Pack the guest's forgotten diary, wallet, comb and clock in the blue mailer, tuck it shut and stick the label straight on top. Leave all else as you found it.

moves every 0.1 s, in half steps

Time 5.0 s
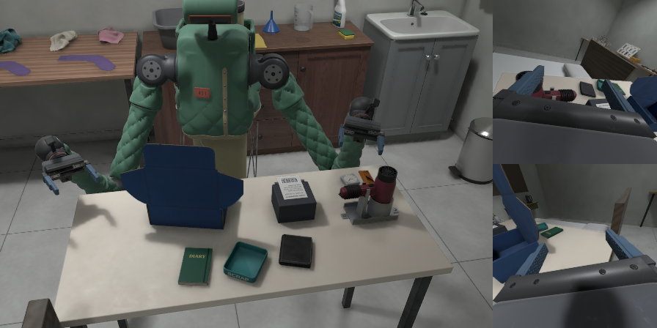C537 R374703496563507423424486436110e360801608 L585686519478507403403489521110e600795627

R498498502 L498496502
R498496502 L498494502
R498490502e502492498 L498490502e498494498
R500482502e502484500 L500482502e498486500
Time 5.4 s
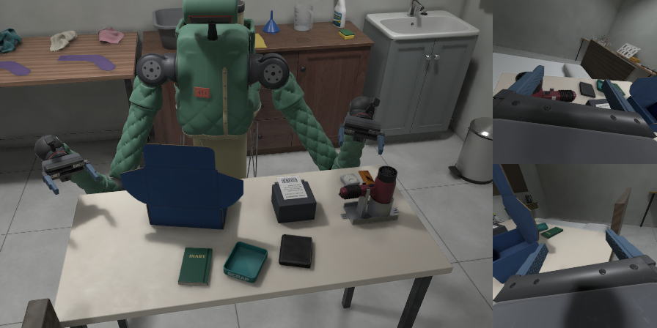C537 R374702495563507423424487436110e359801608 L585685519478507403403489521110e600794627

R498474502e504476500 L500472504e498476500
R498468502e502470500 L498466504e498470500
R498460502e502462500 L498458502e498462498
R498452502e502456498 L498452502e498456496
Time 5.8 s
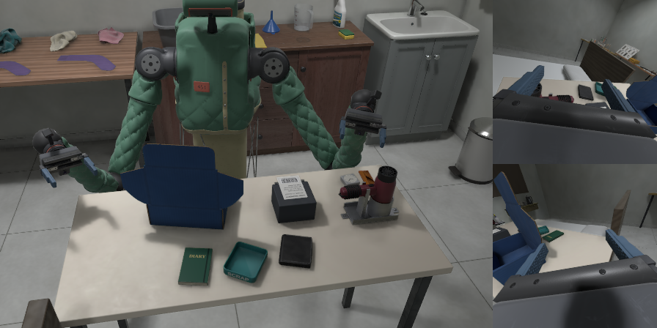C537 R374695495563507423424487436110e359794608 L586678519478507403403489521110e601788627

R498448502e500452494 L498446502e500452494
R500442502e498450492 L498442502e504448490
R500444502e498452494 L498444502e504450492
R498450502e502456496 L498450502e500456496
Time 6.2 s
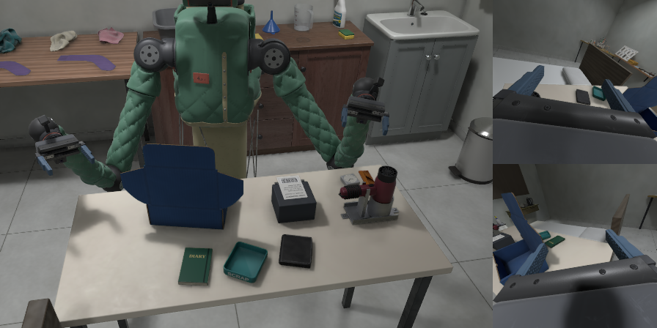C537 R375684495563507423424487436110e359784607 L585667519478507403403489521110e602777626

R498454502e502458498 L498454504e498458498
R498458502e504460500 L500456504e496460500
R498458504e502458500 L500456502e496460498
R498454504e502456498 L498452502e498456496
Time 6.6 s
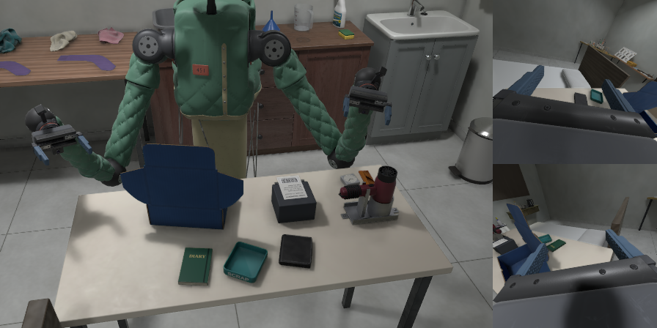C537 R374675496563507423424487436110e359775607 L586658519478507403403489521110e601769626

R498454502e502456498 L498454502e498458498
R498456502e502458500 L498456502e496458500
R498454502e502456498 L498452502e498456498
R498456502e502456498 L498454504e498458498
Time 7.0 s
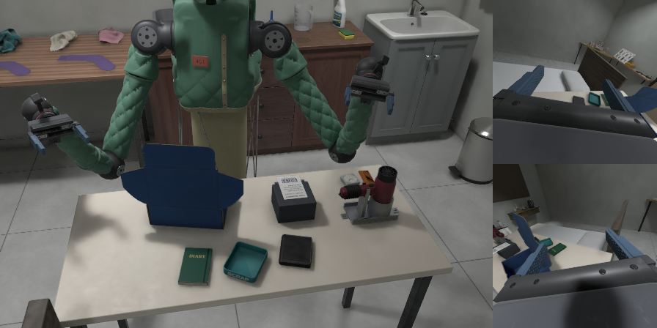C537 R374666496563507423424487436110e359766607 L585649519478507403403489521110e601760626

R498452502e502456496 L498450504e500456496
R498454502e502458498 L498454502e498458496
R498454502e502456498 L498452502e498456496
R498458502e502458500 L498456502e496460500
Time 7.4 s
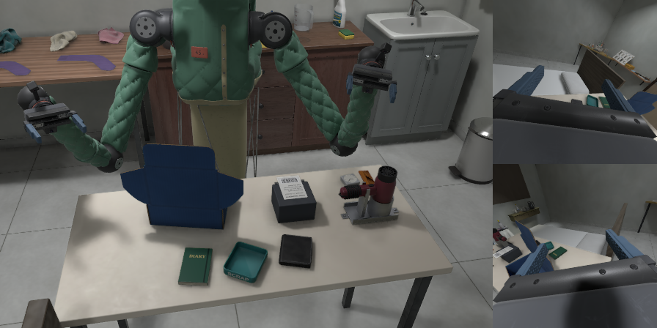C537 R374657495563507423424486436110e359757607 L585640519478507403403489521110e602750626

R498454504e502458498 L498454504e498458498
R498452504e502456498 L500452502e498456496
R498452502e502456498 L500452502e498456496
R498456502e502456498 L498454502e496458498
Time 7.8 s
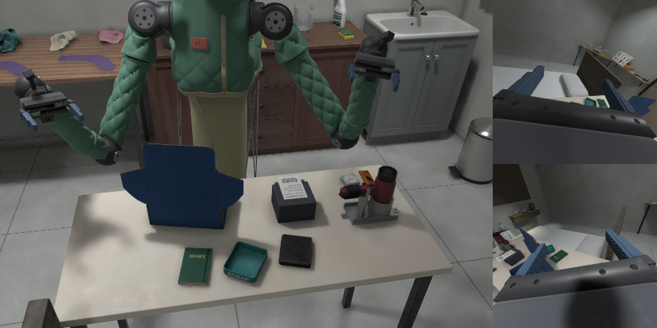C537 R374648495563507423424487436110e359748607 L586631519478507403403489521110e601741626

R498454502e502456498 L498452504e498456498
R498454504e502456498 L498454504e498458496
R498452502e502456496 L498452504e498456496
R498454502e502456498 L498454502e498456496
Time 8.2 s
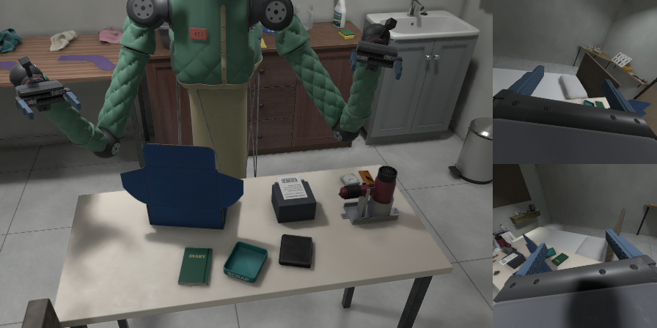C537 R374639495563507423424487436110e359739607 L585622519478507403403489521110e601732626

R498456502e504456498 L498454502e498456498
R498456504e504458498 L498454502e498458498
R498454502e502456498 L498452504e498456496
R498454502e502456498 L498454504e498458496
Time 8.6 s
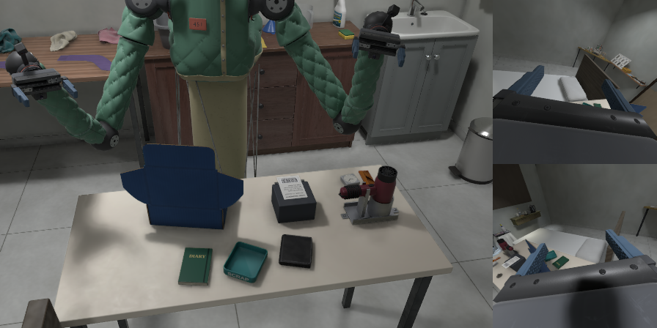C537 R374630495563507423424486436110e359730607 L586613519478507403403489521110e601723626

R498456502e502456498 L498454502e496458496
R498452504e502454498 L498452502e498456496
R498456504e504456498 L498454502e496456498
R498462504e506460502 L498460504e494462502
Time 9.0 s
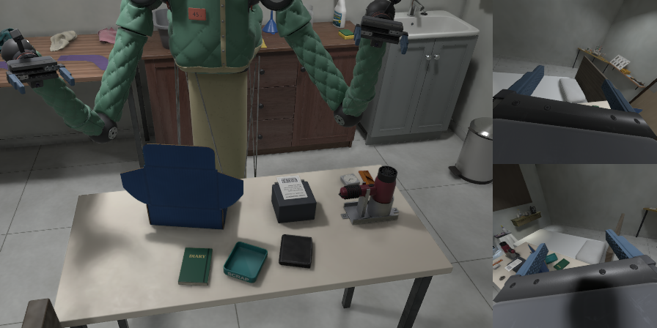C537 R374621496563507423424486436110e359721607 L585604519478507403403489521110e601714626

R498470502e506466504 L498468504e492468504
R498476502e504474502 L498476504e494476502
R498484502e502484498 L498484502e496486498
L498490502
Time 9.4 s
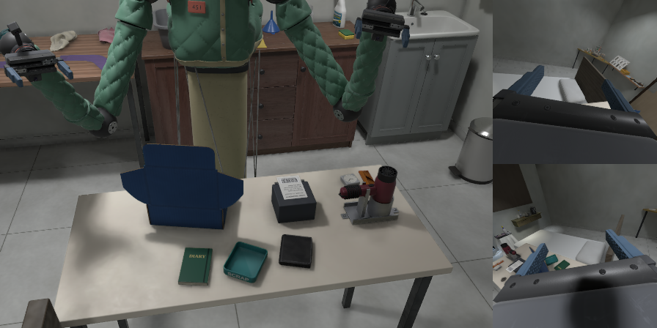C537 R374618496563507423424486436110e360716609 L585601519478507403403489521110e600709628

hold
hold
hold
hold
B503505497
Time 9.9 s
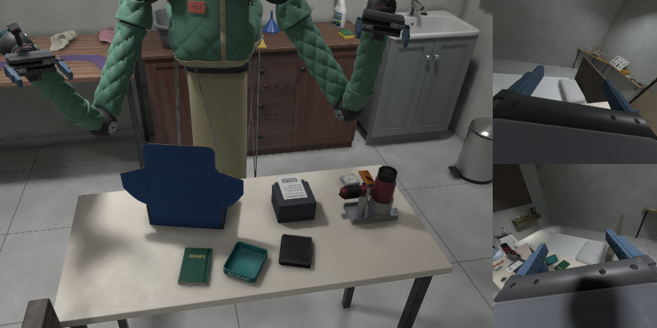C537 R374618495563507423424487436110e359716608 L585600519478507403403489521110e600709628

B509515490
B517528482
B521537478
B522539477
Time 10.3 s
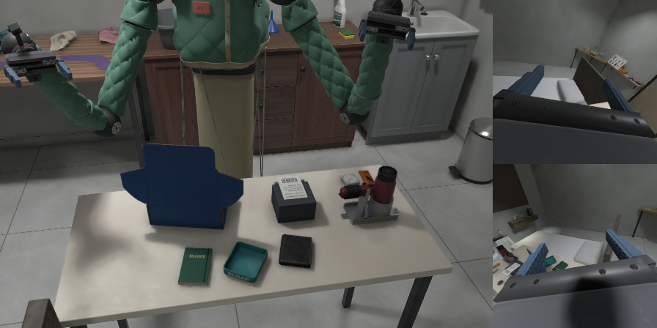C537 R375618494560507420421487440110e366715607 L587600508474507404404489525110e608709616

B518530481
B510517490
hold
hold
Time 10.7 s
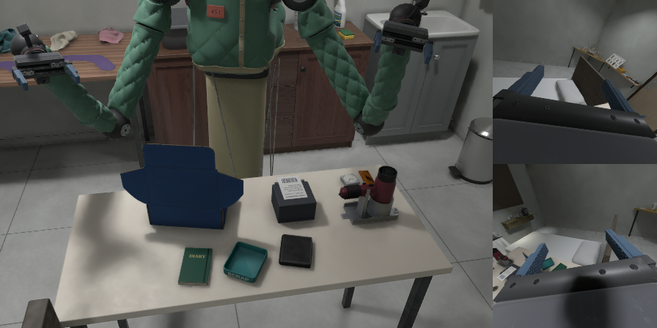C537 R379618491557507418419486442110e372716606 L591601498470507405405489529110e614709605

hold
hold
hold
hold
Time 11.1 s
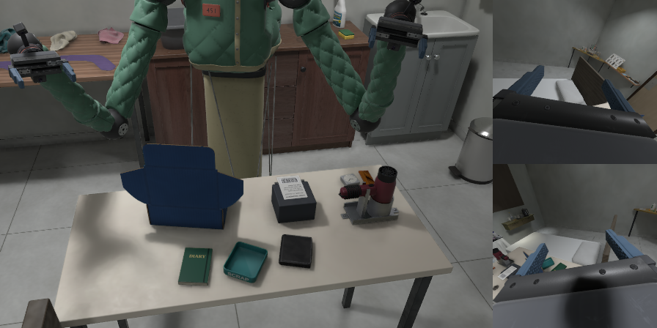C537 R377618492557507418419487442110e372715606 L589600499470507405405489529110e613709606

hold
hold
L495492508
hold
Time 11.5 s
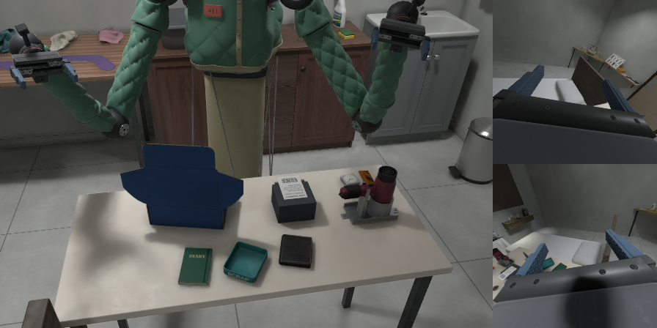C537 R378618492557507418419486442110e372716606 L590600499470507405405489529110e614709606

hold
R500498500498500502500
R498496498496502504500
R494494498495504508500
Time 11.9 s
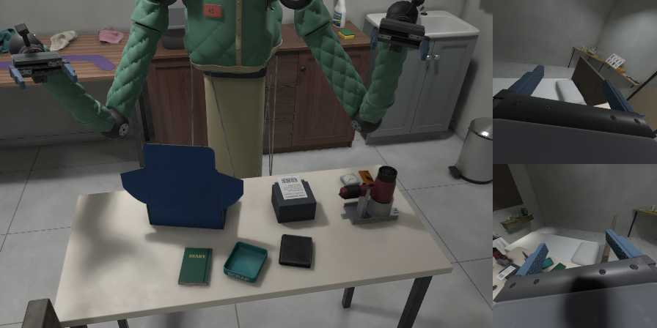C537 R378618492557507418419485443110e372715606 L590601499470507405405489529110e613709606

R490492499491506515500
R488490497489510519500
R486488493485512523500
R483486491484512529500
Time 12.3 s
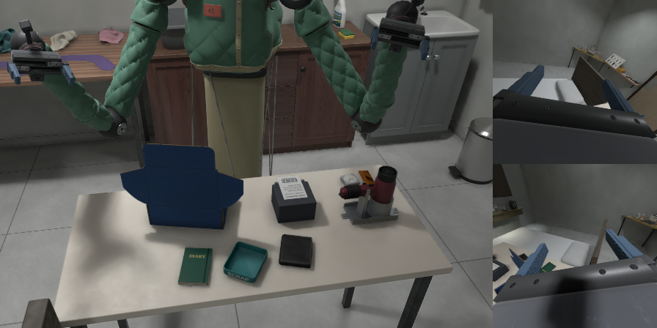C537 R376616490550507414419470450110e369715606 L590600499470507405405489529110e614709606

R481484491480514535500
R477480491478516539500
R477478491477516546500
R475472492475518552500
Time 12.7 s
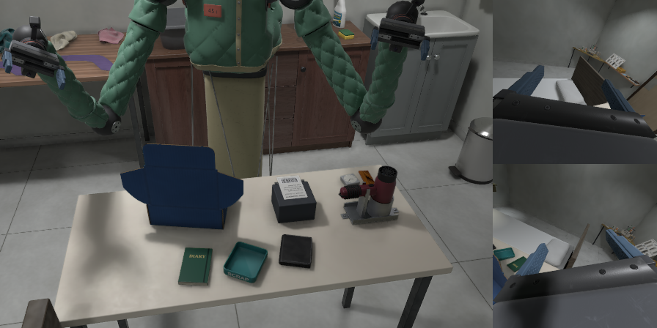C537 R372613488539507408427442464110e363712608 L590600499470507405405489529110e614709606

R474470494472520556500
R474466496470520560500
R476462498470522564500
R478454497471524572500e458478507
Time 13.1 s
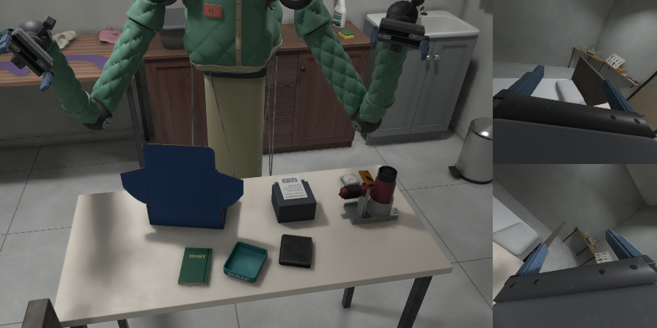C537 R367606486523501403456411489110e354709611 L590600499470507405405489529110e614709606

R484450499469524576500e460476507
R488446501469524580500e460474507
R494442500465526584500e458472507
R504440500465526586500e458470503
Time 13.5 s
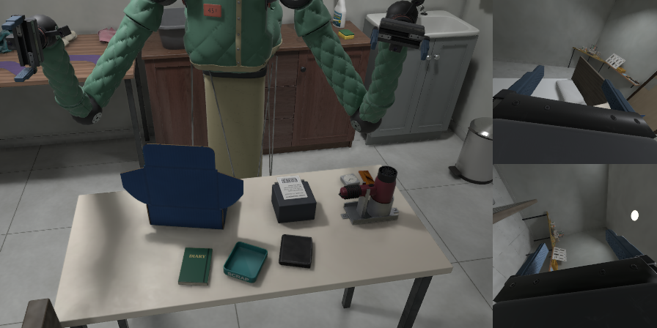C537 R364596485509487401512402514110e345703613 L590600499470507405405489529110e613709606

R516438497464526591500e462468496
R528434492462526595500e463466492
R539436489458528595500
R556440490456528597500
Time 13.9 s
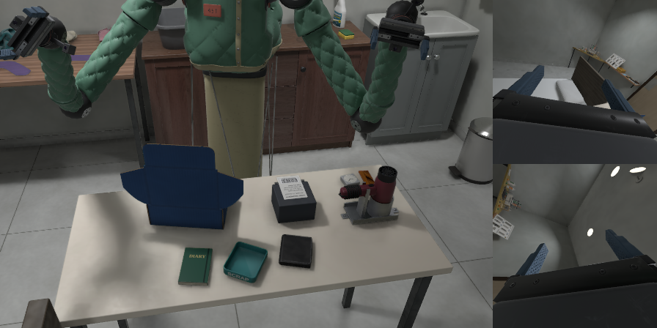C537 R370583483506465407573438528110e337696613 L590600499470507405405489529110e613709606

R571452489454526599500e469460480
R584460491452526601500
R598476494448526602500
R606490497446524602500
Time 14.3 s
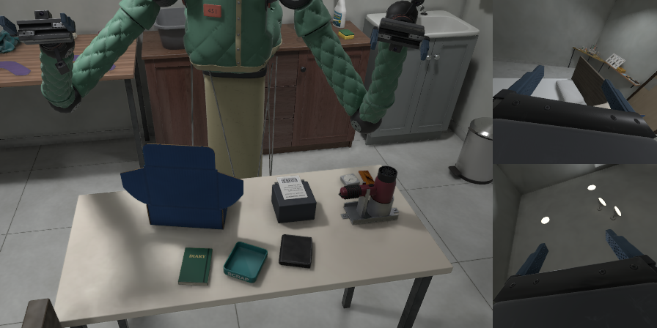C537 R387575480522444420597511519110e330688609 L590600499470507405405489529110e614709606

R612510501445522604500
R611530505444520602500
R611552509442516600500
R605570511442512596500e477458481
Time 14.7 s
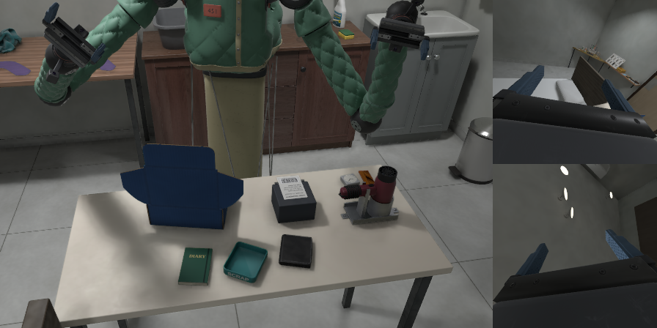C537 R410581481555443438564576486110e324679606 L590600499470507405405489529110e614709606

R595588512442508594500e477456483
R585604515440504592500e475454486
R571620515442498588500e477456487
R555628518443492586500
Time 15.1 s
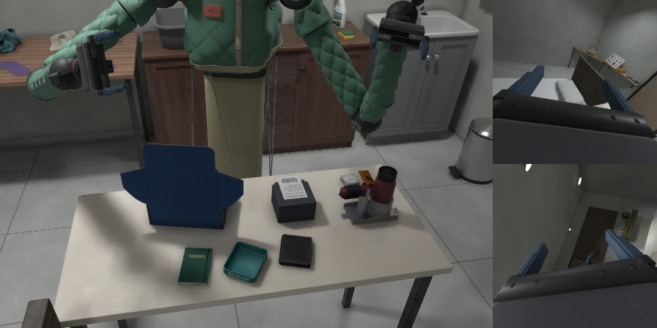C537 R428603483583466456507585448110e319670604 L590600499470507405405489529110e614709606

R537634518449488581500
R523638519451484577500e483464491
R507634518456482569500e485466491
R493630520460478565500e486468493
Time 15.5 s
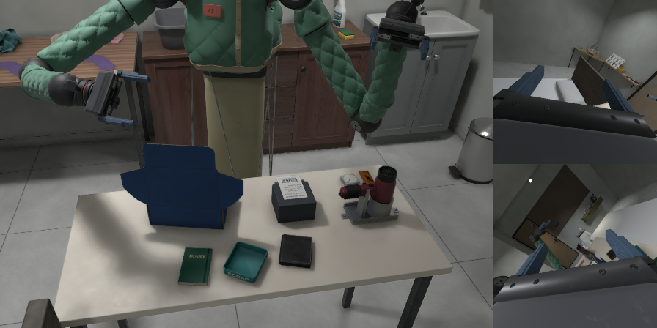C537 R434631486596503471474556421110e314663604 L590600499470507405405489529110e614709606

R481626521464476562500e488470493
R473616520470476556500e491474491
R465606518473476552500e492478493
R461596521477476546500e493480492
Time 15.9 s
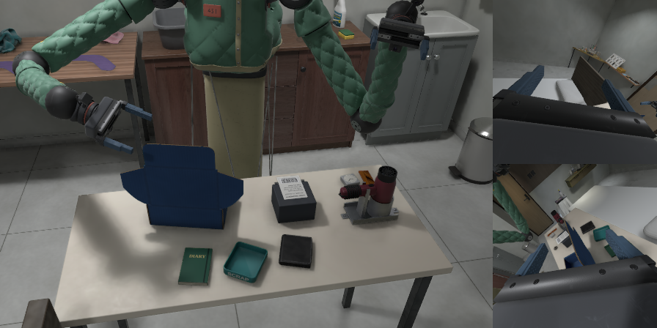C537 R429656490592535482473524407110e311657605 L590600499470507405405489529110e614709606

R459584521480476539500e495482492
R461572517486478535500
R463560514490482531500
R469548514492484525500
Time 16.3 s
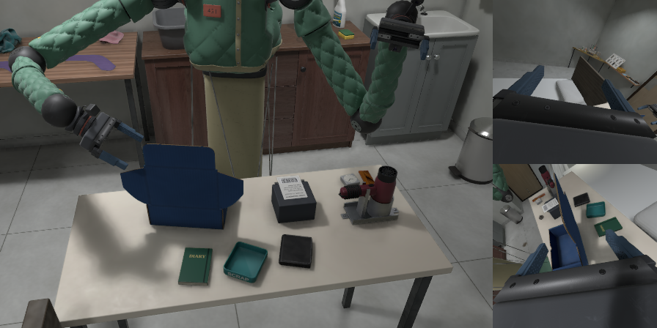C537 R421673493582556491484507402110e309653605 L590600499470507405405489529110e614709606

R475534512493488518500
R481524509495492512500
R486514507497494508500
hold
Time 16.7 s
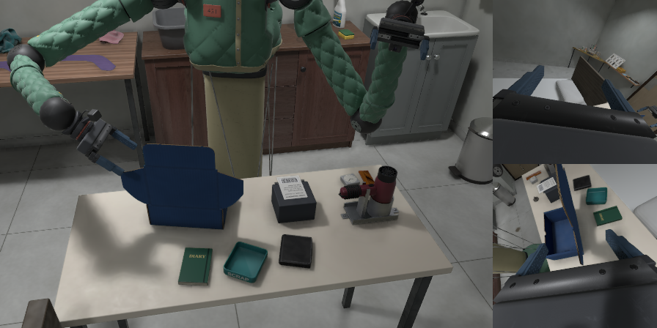C537 R416679495577564494491502400110e308652606 L590600499470507405405489529110e614709606

hold
hold
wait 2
R502494504
hold
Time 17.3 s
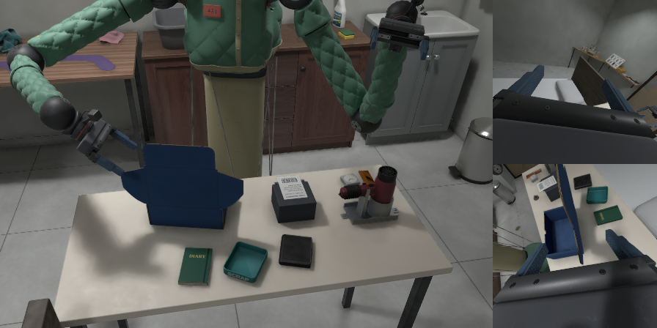C537 R416679495577564494491502400110e308652606 L590600499470507405405489529110e614709606

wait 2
L500498502
L498502498500502500500
L491506491502504498500e493500490
L483514481504506496500e489500483
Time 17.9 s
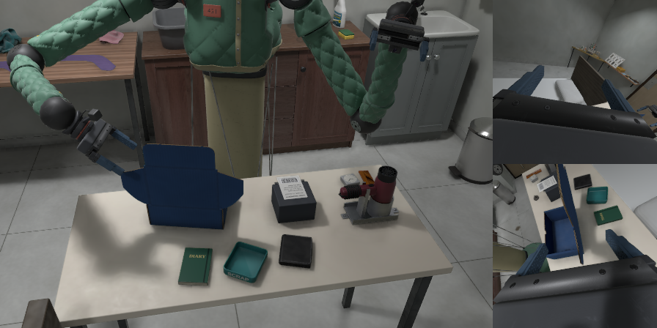C537 R416679495577564494491502400110e308652606 L589601498469508405405490530110e613709605

L474520472504510494500e484500477
L465528460505514492500e482500473
L455534451507516490500e480498465
L442542446507520488500e475498461
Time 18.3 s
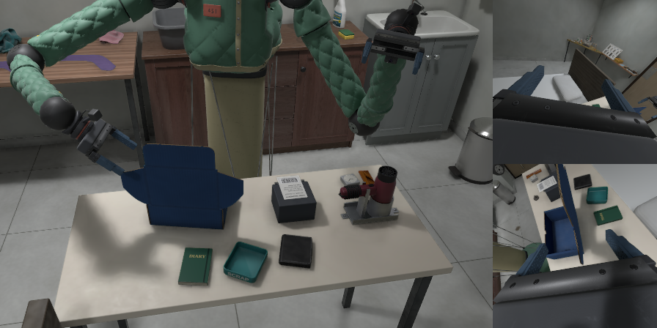C537 R416679495577564494491502400110e308651606 L582607489462514409408494538110e610709601

L430550438507524486500e471498458
L420554435507528484500e469494452
L403562430509532479500e464492446
L389568431507536478500e460490440
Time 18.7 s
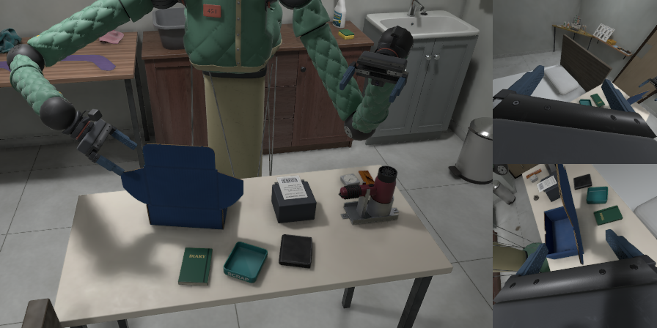C537 R416679495577564494491502400110e308652606 L565619475447524419417502555110e604708592

L375572432507538478500e458488439
L362578437504542476500e454486435
L350578444502548474500e451482431
L341584452500552474500e447478429
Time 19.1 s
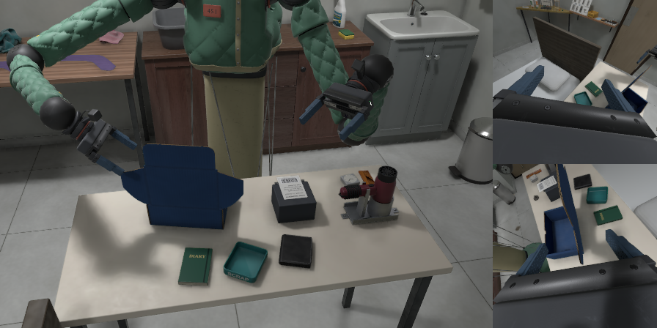C537 R416679495577564494491502400110e308651606 L537635461430537439438513578110e596706580

L335586460500554472500e447474427
L328590471498556472500e443470425
L327594483494558472500
L325598493494562472500
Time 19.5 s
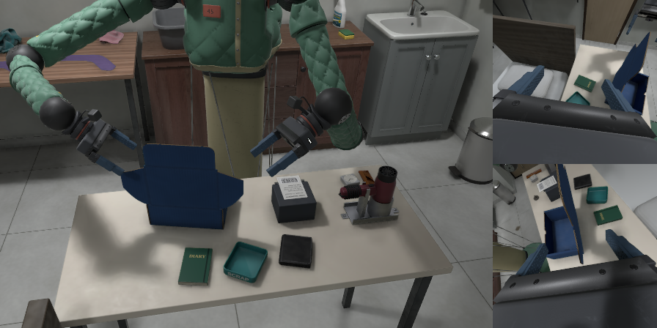C537 R416679495577564494491502400110e308651606 L501655454421552468477523595110e585700566

L336600505492562474500e439456428
L349598516492562476500e439454430
L361602523492564476500e438452432
L372602528492564476500e433446430
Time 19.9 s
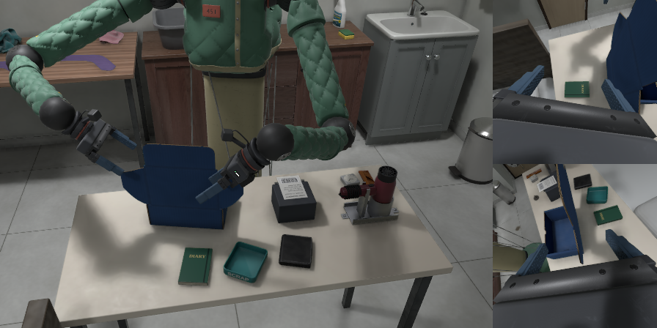C537 R416679495577564494491502400110e308651606 L468676456424565501525528593110e574692552

L390602531491562479500e436442434
L410600532493560480500e438442438
L430598531493558480500e436440440
L450590525495556482500e436438444
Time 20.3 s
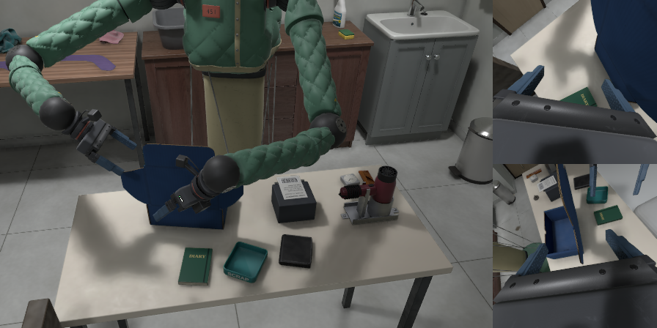C537 R416679495577564494491502400110e308651606 L448698462441576527566525571110e563681540

L469580520495552484500e437438450
L485576513495548484500e437438454
L500568506495546484500e437438458
L514558499497542484500e439440462
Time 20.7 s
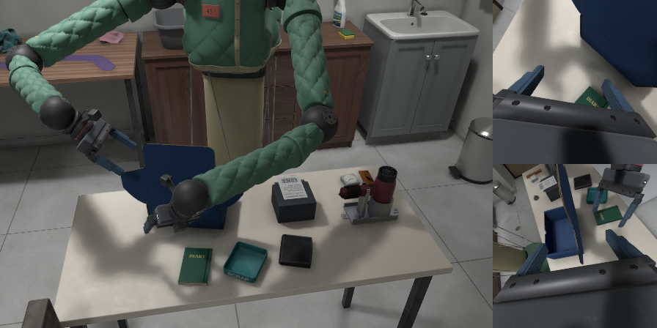C537 R416679495577564494491502400110e308651606 L443715464463583542589518542110e554669532

L524550492499538486500e438440464
L531538486499534488500e440442468
L541528481499532488500e442448476
L543520479497528490500e442454476
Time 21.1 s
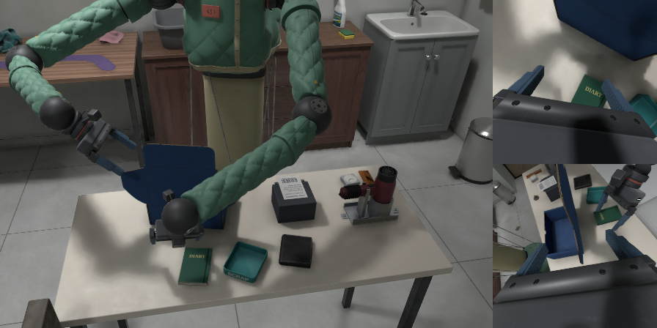C537 R416679495577564494491502400110e308651606 L449725461483585549598509518110e546658525

L543512477499524490500e445456484
L544504473499522492500e445458485
L541498475500518494500e447464487
L537496478498514494500e451470489
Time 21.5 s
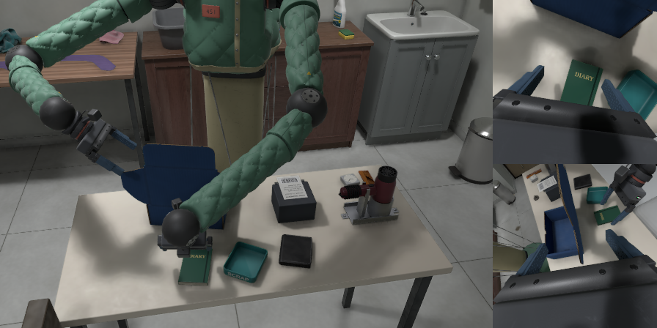C537 R416679495577564494491502400110e308651606 L457727456496586551600504502110e542649522

L533494480498512494500e449476493
L527492484500510496500e450482495
L521492489500508496500e452486499
L516494493
